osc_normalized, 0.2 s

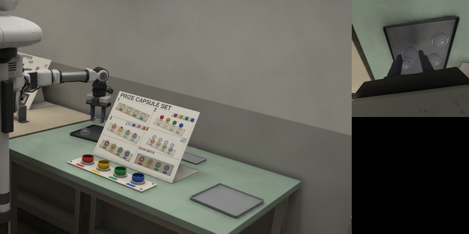R 865 122 929, 0 1 -100, 28 -96 -1, 43. Base. Camera -867 -1486 1610, 80 53 -26, 57 -81 10

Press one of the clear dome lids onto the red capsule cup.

[-0.261, -0.100, 0.146, 0.000, 0.000, 0.000, 0.28, 0.000, 0.000, 0.000]
